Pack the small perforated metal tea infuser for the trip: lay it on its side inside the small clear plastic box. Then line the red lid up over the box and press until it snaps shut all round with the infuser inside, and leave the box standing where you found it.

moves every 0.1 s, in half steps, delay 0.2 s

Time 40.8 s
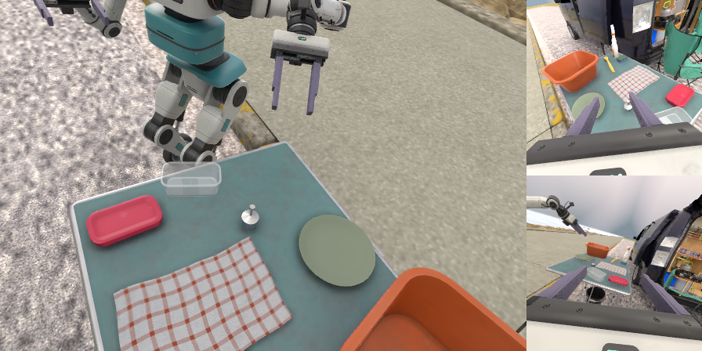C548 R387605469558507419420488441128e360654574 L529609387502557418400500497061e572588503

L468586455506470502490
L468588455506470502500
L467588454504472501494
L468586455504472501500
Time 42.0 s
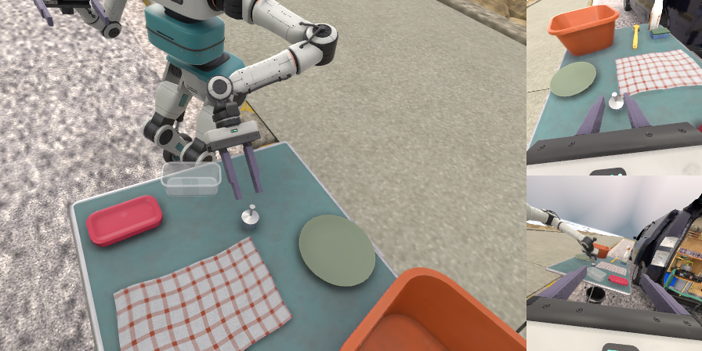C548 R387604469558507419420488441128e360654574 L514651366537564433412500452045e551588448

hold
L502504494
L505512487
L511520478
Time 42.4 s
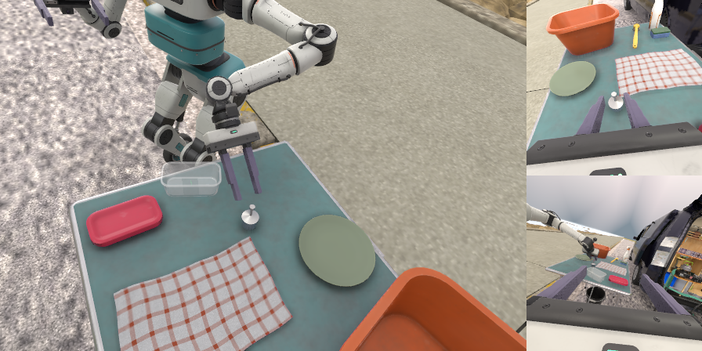C548 R387604469558507419420488441128e360654574 L514651365537564433412500452045e551588448

L516526472
L514524475
L510516480e494498493
L504508489e496494494
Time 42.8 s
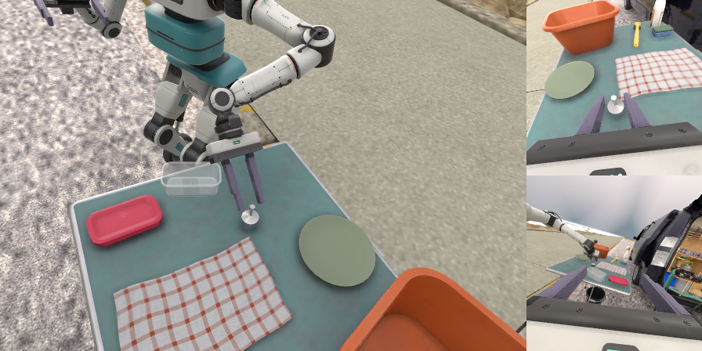C548 R387604469558507419420488441128e360654574 L517657359537564433412500452045e549589446

hold
hold
L499500502500500500494
L502500501
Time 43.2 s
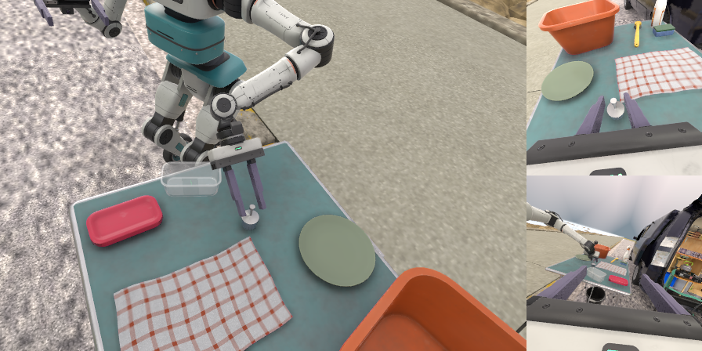C548 R387605469558507419420488441128e360654574 L517657358537564433412500452045e549588446

L503502499500500500494
hold
hold
L497500501500500500494
hold
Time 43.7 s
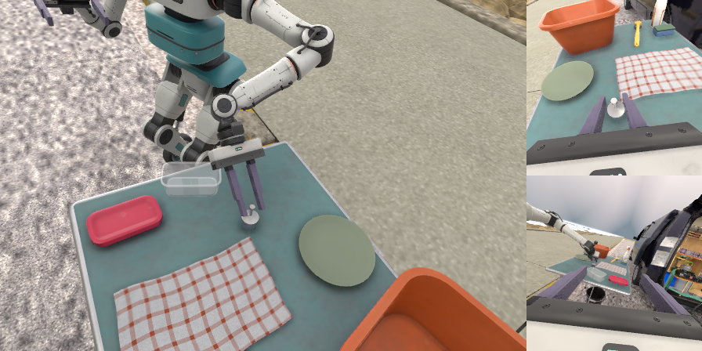C548 R387604469558507419420488441128e360654574 L517658358537564433412500452033e549588446

L500500500500500500494
hold
L500500500500500500494
hold
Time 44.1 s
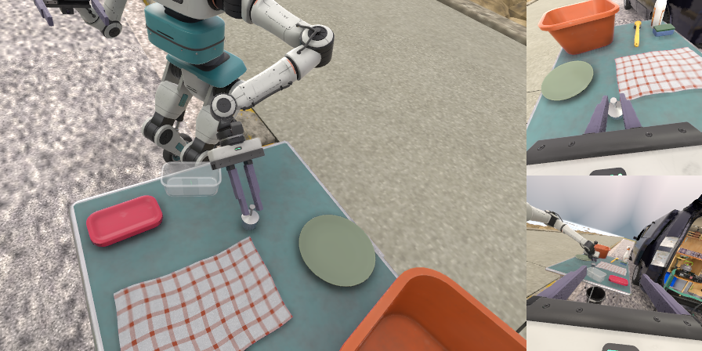C548 R387604469558507419420488441128e360654574 L517658358537564433412500452027e549588446

L500500500500500500494
hold
L500500500500500500495
hold
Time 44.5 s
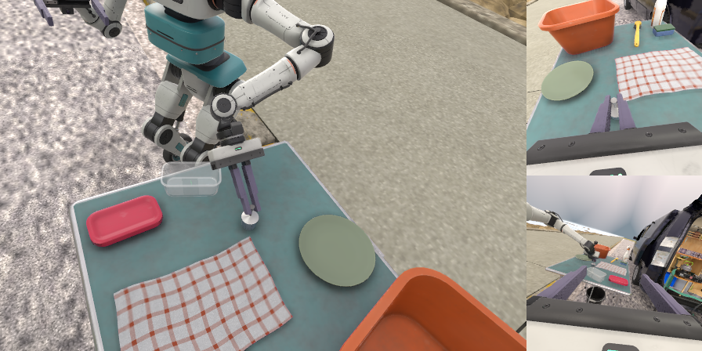C548 R387604469558507419420488441128e360654574 L517658358537564433412500452015e549588446

L500498500500500500495
hold
hold
L500500500
hold
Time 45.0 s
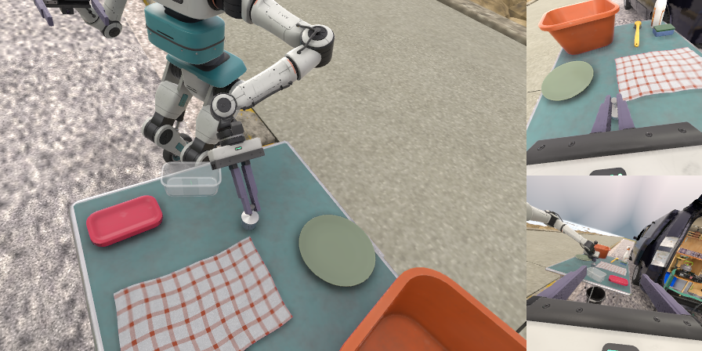C548 R387604469558507419420488441128e360654574 L517658358537564433412500452013e549588446

hold
L500492500
L499484502499498502500
L496474505502496505500
L490468509506492511500
L486468514509486516500
L482472519512484520500
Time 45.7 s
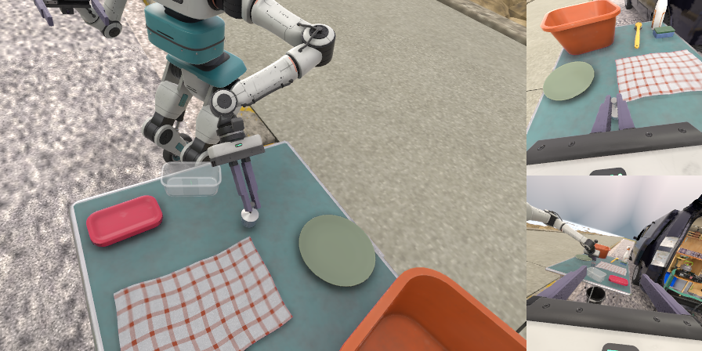C548 R387604469558507419420488441128e360654574 L517653359536566434413498450013e550587447

L479476520512482524500
L477478521514480525500
L476480523514480525500
L476480523513480527500
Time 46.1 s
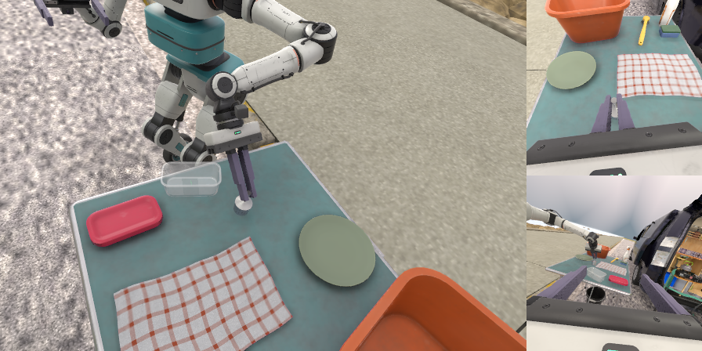C548 R387604469558507419420488441128e360654574 L512647364531578446423488437013e549586446

L474480522513482527500
L473480524513482527500
L473480524513480527500
L474478522514480525500
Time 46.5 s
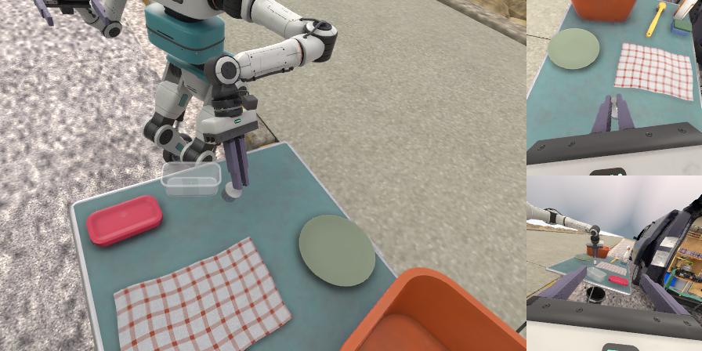C548 R387604469558507419420488441128e360654574 L507643368522588457435481427013e549584446

L472478521514480525500
L474480522515480527500
L474486522515482527500
L474496522514482525500
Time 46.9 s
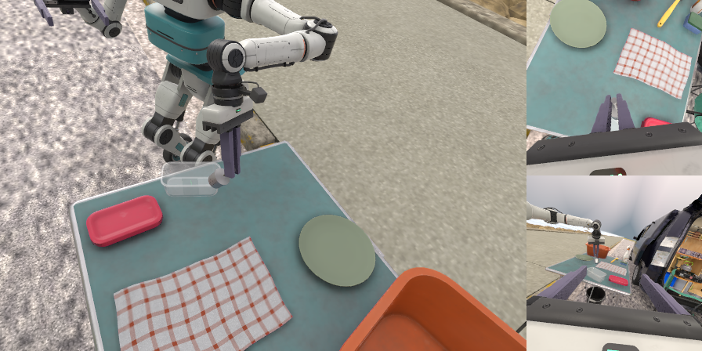C548 R387604469558507419420488441128e360654574 L500638373510595469451477416013e548583445

L472506521514480525500
L472516521513480527500
L472522521513480527500
L472524521513480527500
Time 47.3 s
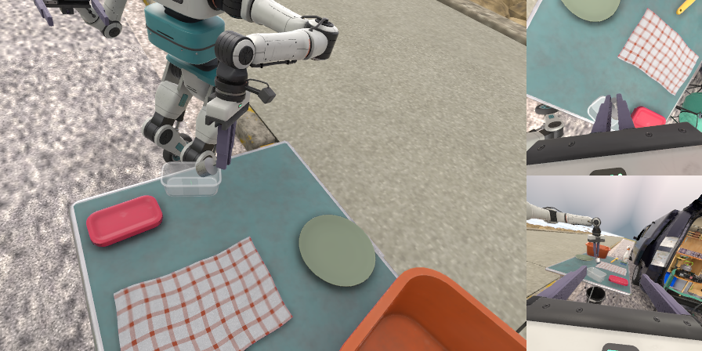C548 R387604469558507419420488441128e360654574 L493638379492598481471479406013e550584446

L472526521515480527500
L472526521515482527500
L473524519513482527500
L473524519513480527500
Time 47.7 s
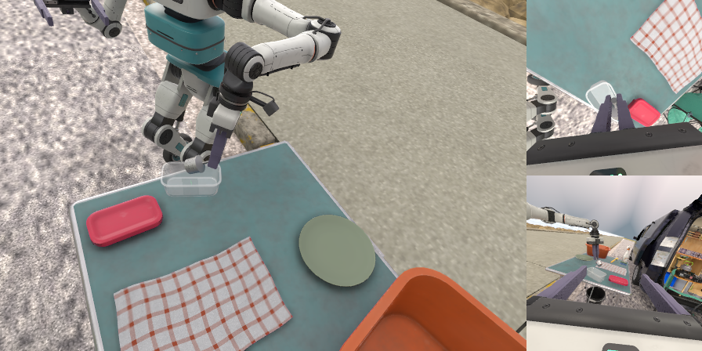C548 R387604469558507419420488441128e360654574 L488643383476596488488485402013e552585449

L473524519513480527500
L473522519512482524500
L479518515511486522500
L483514510509490516500
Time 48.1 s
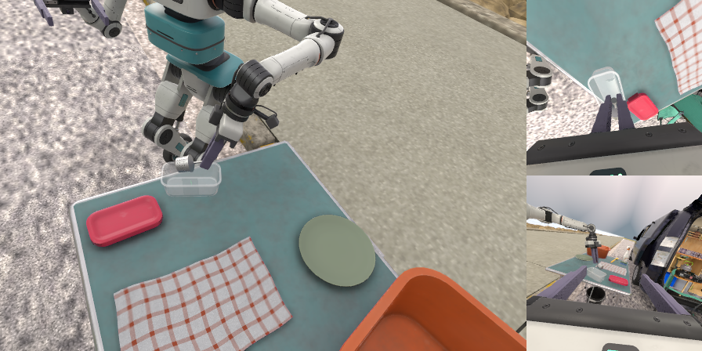C548 R387604469558507419420488441128e360654574 L481649387457590492507495400013e555585453

L491508507505492509500
L496504505502496505500
L497502503
hold
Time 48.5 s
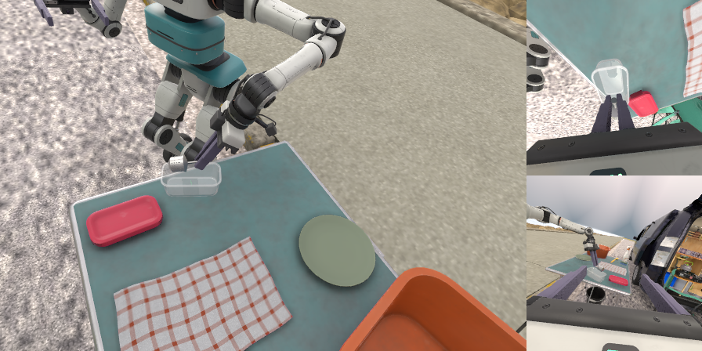C548 R387604469558507419420488441128e360654574 L479651389450586493513500401013e556585454

hold
hold
L501512498
L503530499
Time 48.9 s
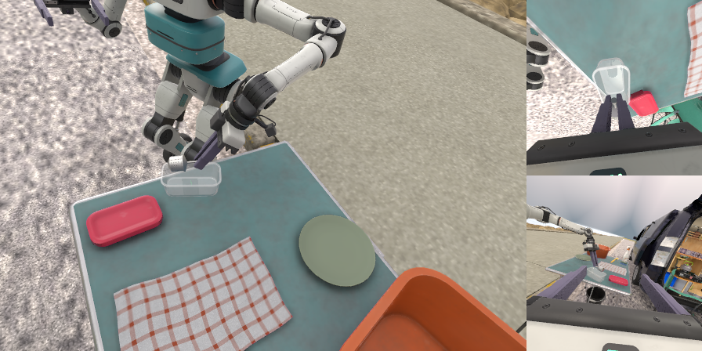C548 R387604469558507419420488441128e360654574 L478652389449586493513500401013e556585454

L502552501
L502566501
L500560500
L500548500
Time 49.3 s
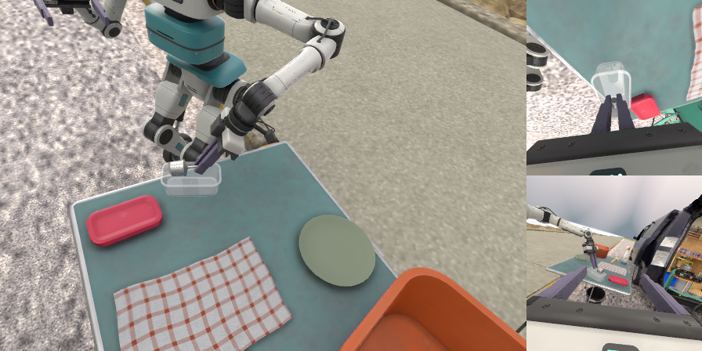C548 R387604469558507419420488441128e360654574 L479660389449586494513500401013e555586453

L500532500
L502518501500500500510
L500506500
hold
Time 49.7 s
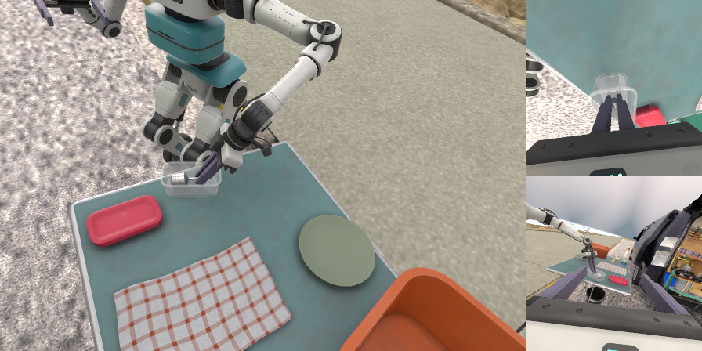C548 R387604469558507419420488441128e360654574 L479670389449586493513500401013e554587451

hold
hold
hold
hold
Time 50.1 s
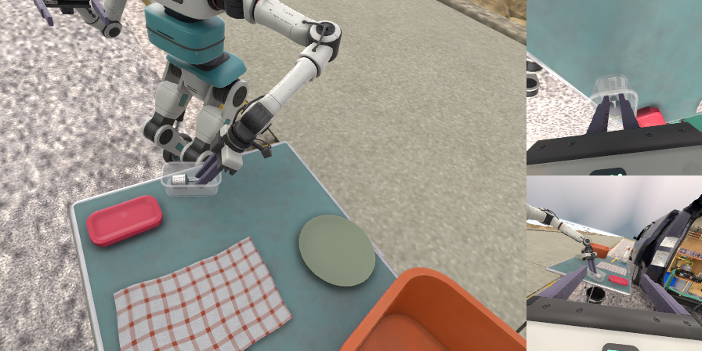C548 R387604469558507419420488441128e360654574 L479670389449586493513500401023e554587451

L502492501
L502480501
L503462499
L501446498
L492440493499496502500
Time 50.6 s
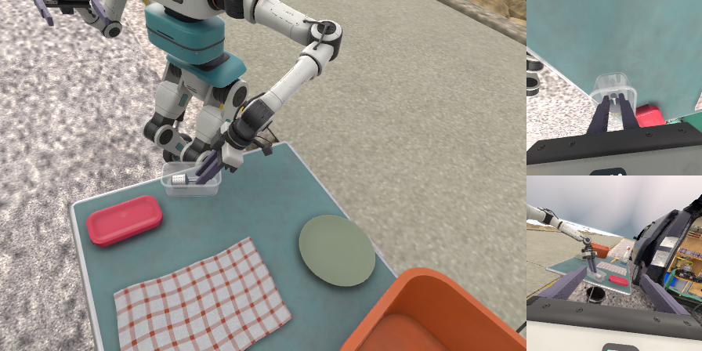C548 R387604469558507419420488441128e360654574 L479665389449586493513500401023e555586453

L481442482499492504500
L463454468498488506500
L445468454497484507540
L432482445498480510540
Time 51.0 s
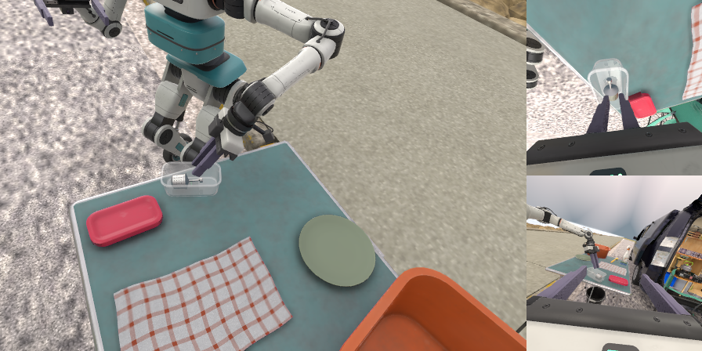C548 R387604469558507419420488441128e360654574 L473652384447584488520499402023e555586452

Re501500498 L428494439496478511540e461500458
L428508439496476511540
L430518438495476513540
L432534443496478511540
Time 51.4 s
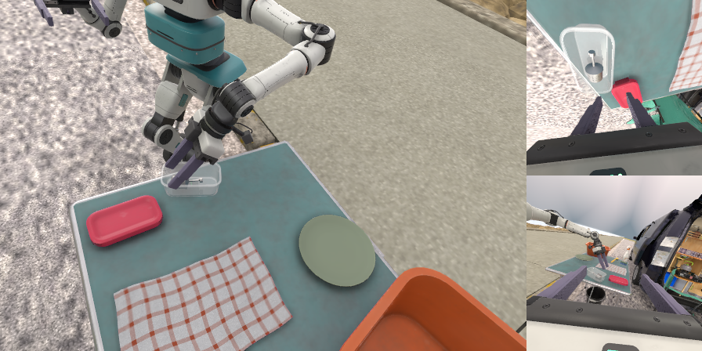C548 R387604469558507419420488441128e361654574 L457652371443579477537499407086e546586443

L437540447496480511532
L449536456496482509500
L464528466496486505500
L477518478497492503500
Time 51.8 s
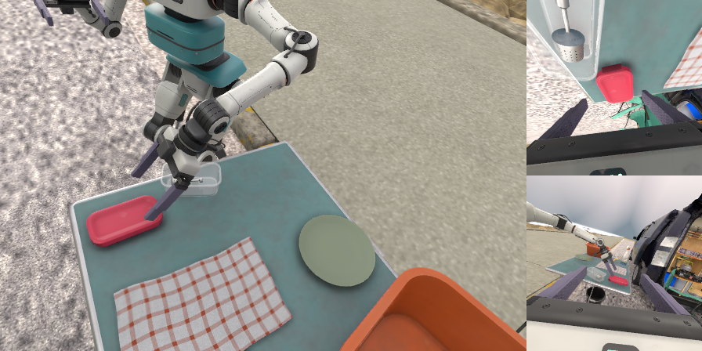C548 R387605469558507419420488441128e361654574 L445659361442575468549501413128e535590435

L487512488499496502500
L495506496499498502500
hold
hold
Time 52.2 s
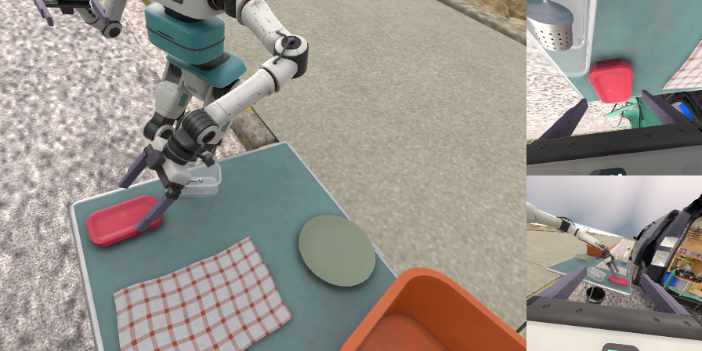C548 R387604469558507419420488441128e361654574 L442661357442573465552500415128e531591433

hold
L499506497
L495512496
L490522494
L488530493
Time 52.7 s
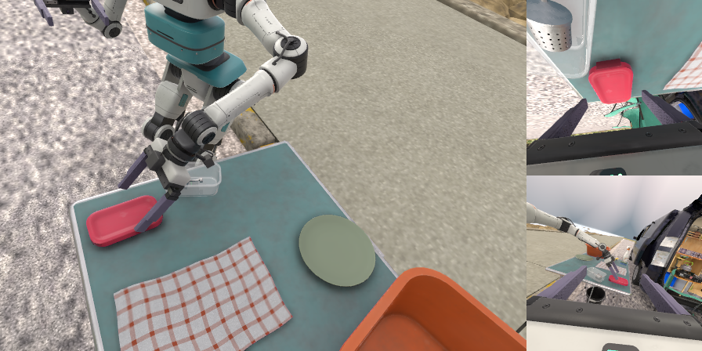C548 R387604469558507419420488441128e361654574 L441663357442573465552500415128e531592433

L486536492
L484534491
L488528491
L491520494
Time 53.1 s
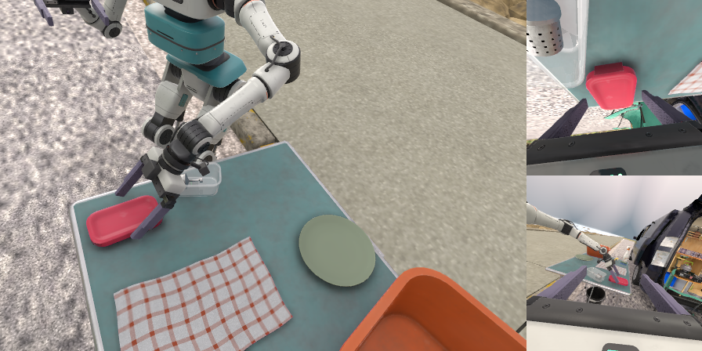C548 R387604469558507419420488441128e361654574 L438671355441573465552500414128e526595431

L494510498
hold
hold
L502500501500498500494
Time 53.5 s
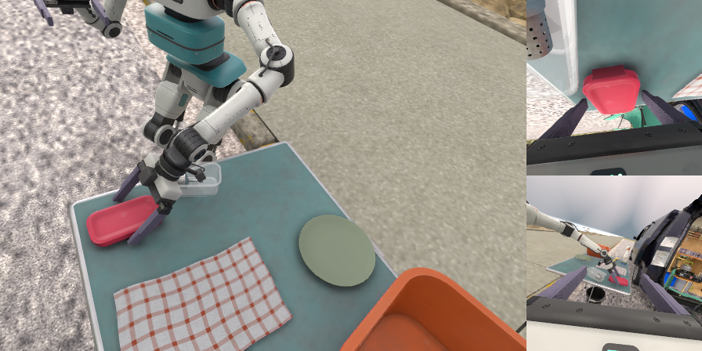C548 R387604469558507419420488441128e361654574 L437673354442573465552500415128e524597430

hold
L500500500500500500494
hold
hold
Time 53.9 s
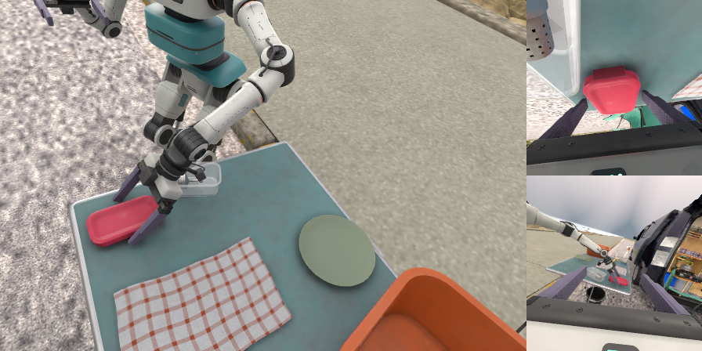C548 R387604469558507419420488441128e361654574 L437673354442573464552500415126e524597430

L500500500500500500494
hold
L500500500500500500494
hold
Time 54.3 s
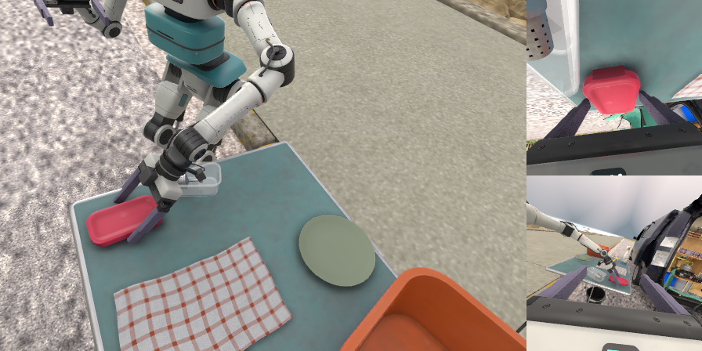C548 R387604469558507419420488441128e361654574 L437673354442573464552500415116e524597430

L500500500500500500494
hold
L500500500500500500494
hold
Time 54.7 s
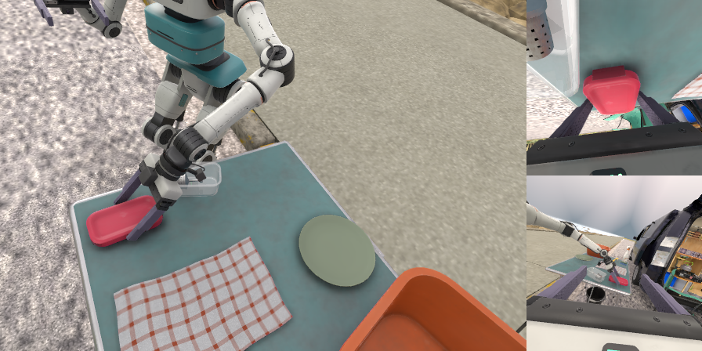C548 R387604469558507419420488441128e361654574 L437673354442573464552500415098e524597430

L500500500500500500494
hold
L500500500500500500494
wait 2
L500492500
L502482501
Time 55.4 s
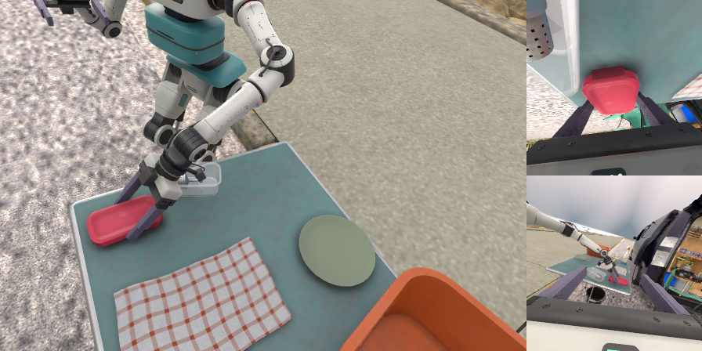C548 R387604469558507419420488441128e361654574 L437673354442573464552500415097e524597430

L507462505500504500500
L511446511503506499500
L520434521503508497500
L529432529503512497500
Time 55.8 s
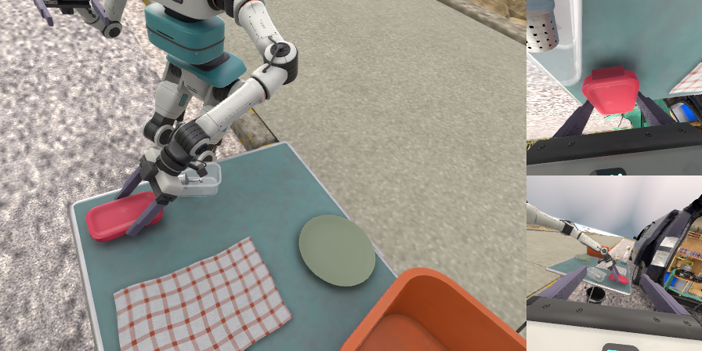C548 R387604469558507419420488441128e361654574 L439663356441574467550501413098e527593431

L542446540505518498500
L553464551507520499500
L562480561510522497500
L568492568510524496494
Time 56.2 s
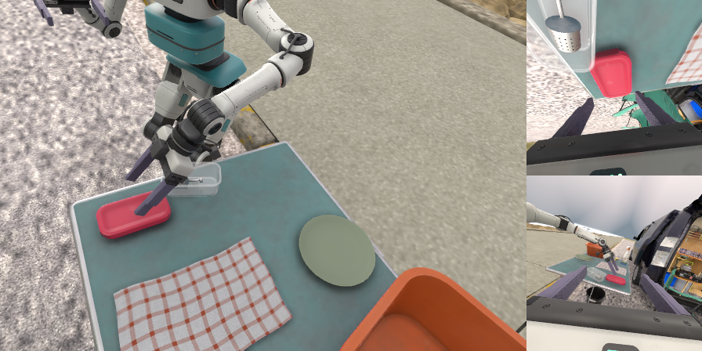C548 R387605469558507419420488441128e361654574 L448653364439576475540502409092e537589436

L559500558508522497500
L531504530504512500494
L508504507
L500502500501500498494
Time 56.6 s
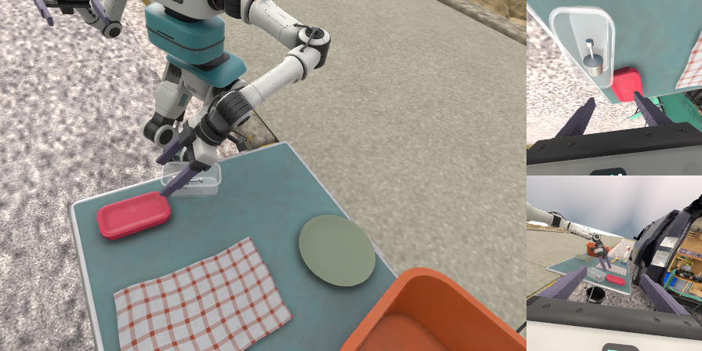C548 R387604469558507419420488441128e361654574 L459652376438578488527507404085e546588443

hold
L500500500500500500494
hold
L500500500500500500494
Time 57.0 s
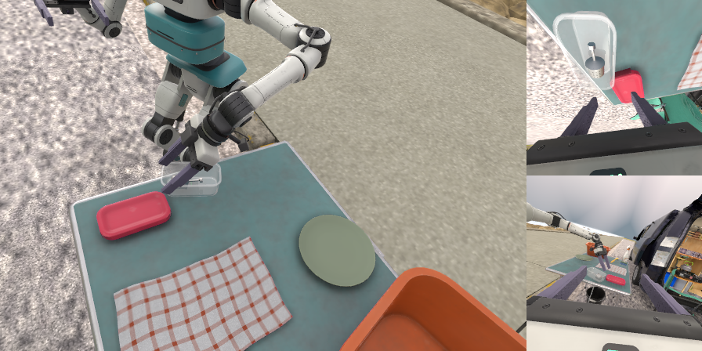C548 R387604469558507419420488441128e361654574 L459652376438578488527507404073e546588443

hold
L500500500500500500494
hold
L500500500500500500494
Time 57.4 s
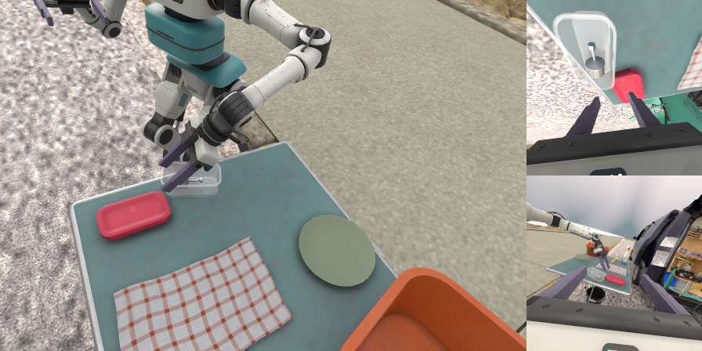C548 R387604469558507419420488441128e361654574 L459652376438578488527507404061e546588443

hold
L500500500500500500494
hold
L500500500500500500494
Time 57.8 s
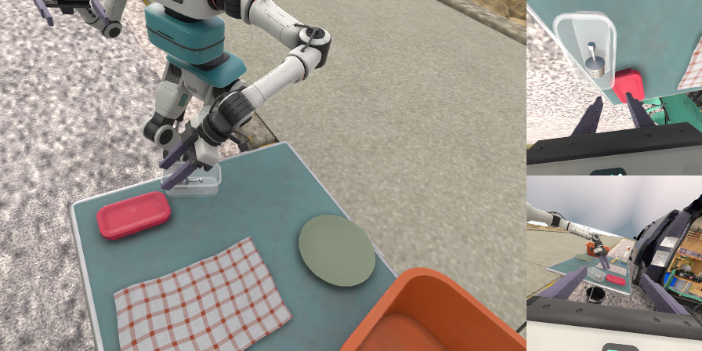C548 R387604469558507419420488441128e361654574 L459652376438578488527507404049e546588443

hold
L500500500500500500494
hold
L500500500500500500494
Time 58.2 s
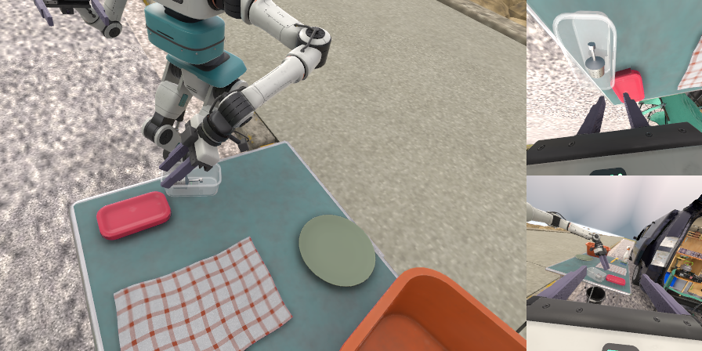C548 R387604469558507419420488441128e361654574 L459652376438578488527507404037e546588443

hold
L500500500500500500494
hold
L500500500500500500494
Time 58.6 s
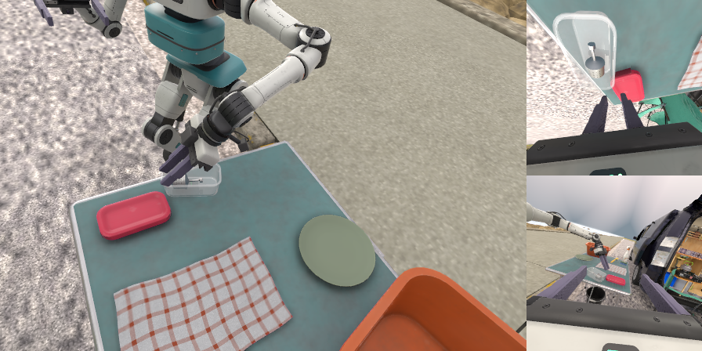C548 R387604469558507419420488441128e361654574 L459652376438578488527507404025e546588443

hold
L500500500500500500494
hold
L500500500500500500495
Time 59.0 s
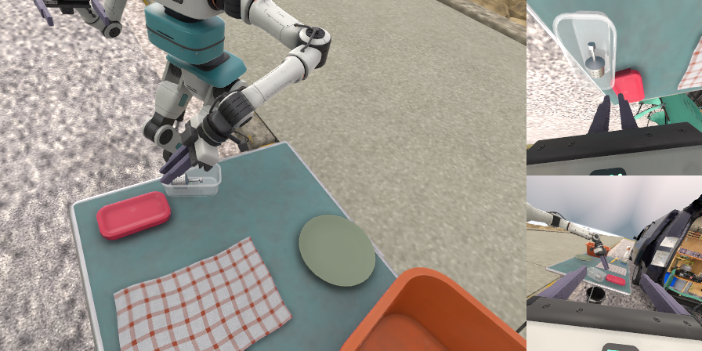C548 R387604469558507419420488441128e361654574 L459652376438578488527507404013e546588443

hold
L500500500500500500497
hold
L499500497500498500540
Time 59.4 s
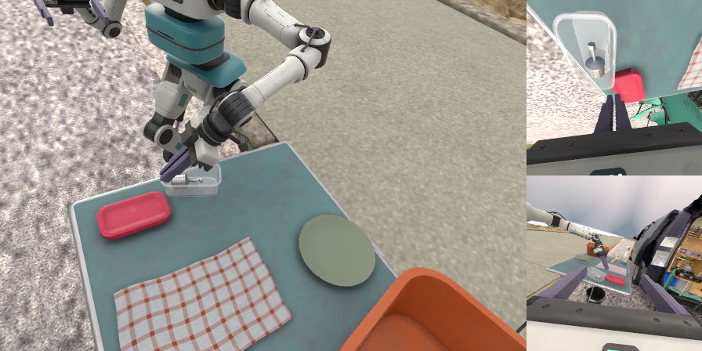C548 R387604469558507419420488441128e361654574 L459652376438578488527507404000e546588443

L494502493500498500540
L486504486497494501540
L477508476495488502540
L471512469494484504540
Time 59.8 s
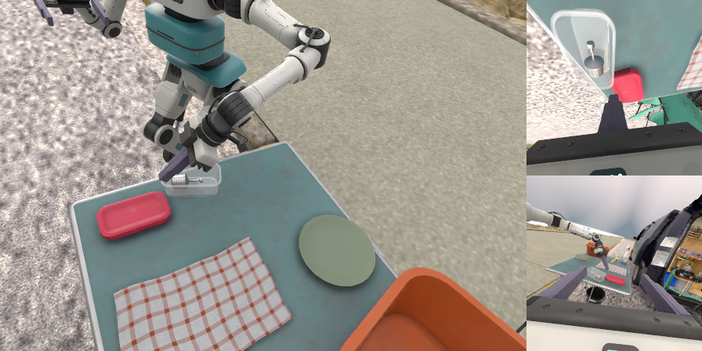C548 R387604469558507419420488441128e361654574 L458653374439578486529506405013e545588442

L470518467494482504540
L470522467493484501540
L472524467493484501540
L476524473495486502535
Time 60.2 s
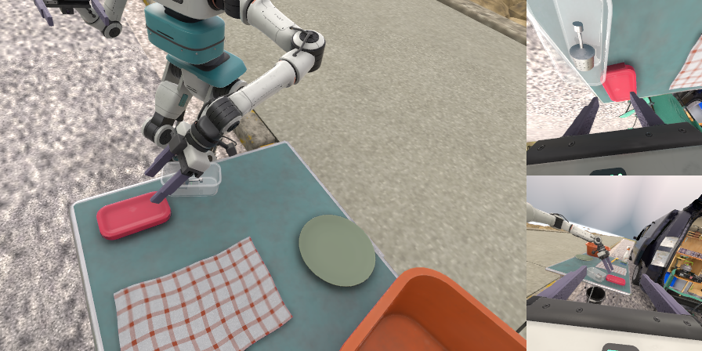C548 R387604469558507419420488441128e361654574 L451656367439575475541502409093e541590439

L482520480497490503500
L490516487497494501500
L494510493498496499500
L497504497
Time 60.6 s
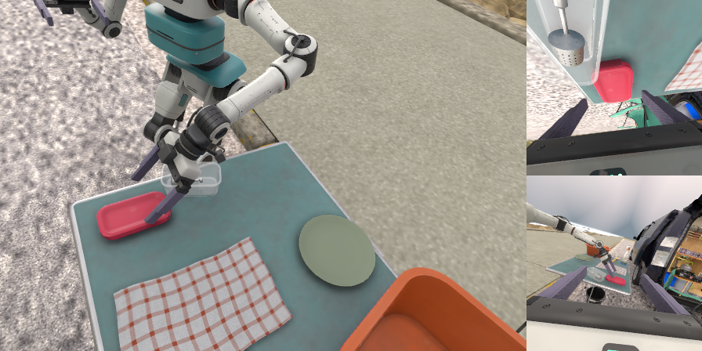C548 R387604469558507419420488441128e361654574 L447661362441574468548501412128e537592436

L499500497
hold
hold
hold
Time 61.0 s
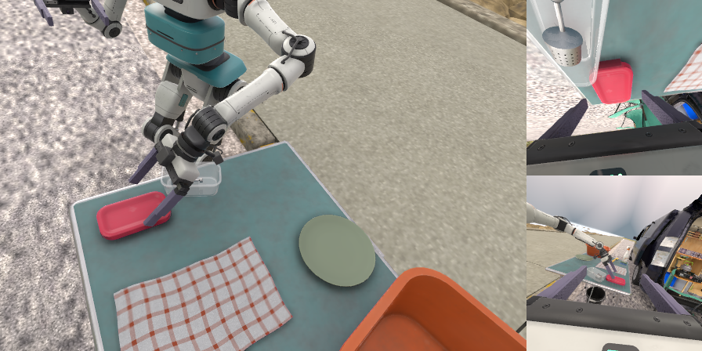C548 R387604469558507419420488441128e361654574 L447662361441574467549500413128e536592436

L498506499
L494512498
L490522494
L486530492
L484536491
